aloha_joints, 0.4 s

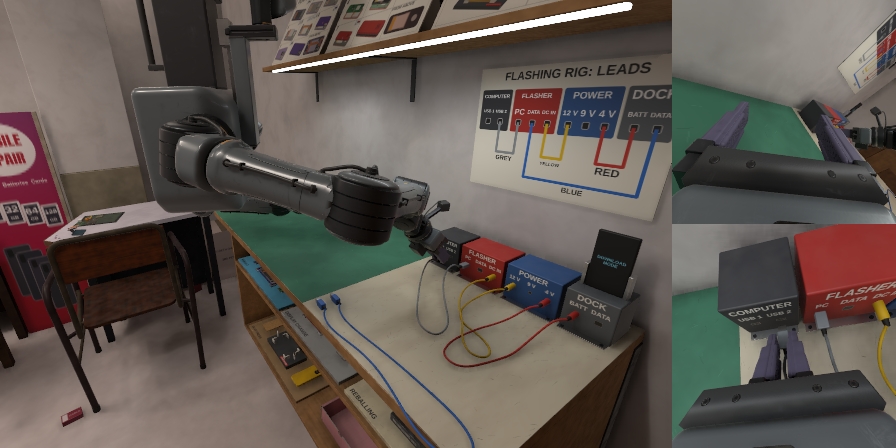R joints 79 37 -96 102 -39 -32 -69, 596 -64 55, 59 32 -74, 47 -88 0, 15. L joints -42 18 5 136 -4 -7 -135, 410 258 104, 98 -19 -7, -13 -87 47, 94. Torso joints 404. Base. Camera 256 -880 478, 6 93 -36, 100 -8 -3
[-0.730, 0.310, 0.087, 2.381, -0.062, -0.130, -2.353, 1.00, 1.376, 0.640, -1.680, 1.776, -0.679, -0.563, -1.212, 0.16, 0.404, 0.000, 0.000, 0.000]

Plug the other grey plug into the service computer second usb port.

[-0.727, 0.311, 0.088, 2.381, -0.063, -0.131, -2.351, 1.00, 1.391, 0.600, -1.688, 1.715, -0.675, -0.535, -1.214, 0.06, 0.404, 0.000, 0.000, 0.000]
